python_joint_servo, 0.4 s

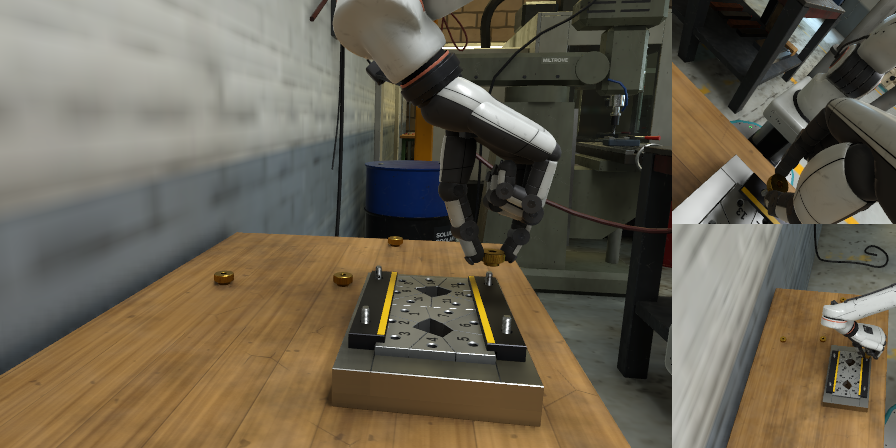R joints -8 14 102 -50 128 128, 437 13 97, -2 -1 -100, -97 -25 3, 8, tips 22 47 176, 23 87 178, 9 64 89, -14 60 80, -31 59 72. Torso joints 455. Base. Camera 520 618 243, 16 -97 -20, -99 -16 1
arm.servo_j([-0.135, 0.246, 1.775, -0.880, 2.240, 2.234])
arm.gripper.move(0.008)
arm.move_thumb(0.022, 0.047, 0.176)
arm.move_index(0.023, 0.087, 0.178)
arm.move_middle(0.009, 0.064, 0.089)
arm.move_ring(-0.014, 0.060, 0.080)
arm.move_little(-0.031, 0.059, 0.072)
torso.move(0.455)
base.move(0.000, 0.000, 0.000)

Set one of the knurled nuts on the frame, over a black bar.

arm.servo_j([-0.133, 0.258, 1.776, -0.866, 2.217, 2.247])
arm.gripper.move(0.000)
arm.move_thumb(0.025, 0.074, 0.167)
arm.move_index(0.027, 0.060, 0.168)
arm.move_ring(-0.014, 0.060, 0.079)
arm.move_little(-0.030, 0.059, 0.072)
